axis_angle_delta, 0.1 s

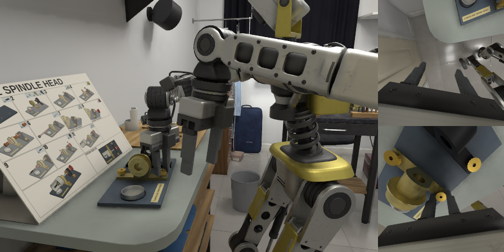R 423 53 903, 0 1 -100, -73 -68 -1, 25. L 353 320 1030, 15 0 -99, -68 -72 -10, 72. Base. Camera 427 793 1229, -11 -96 -26, -99 12 -2

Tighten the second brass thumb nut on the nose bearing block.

right rotation: 0.00 0.00 -1.00 20.0; gripper: 1.6
left position: 0.0 0.0 0.0
base: 0.0 0.0 0.0
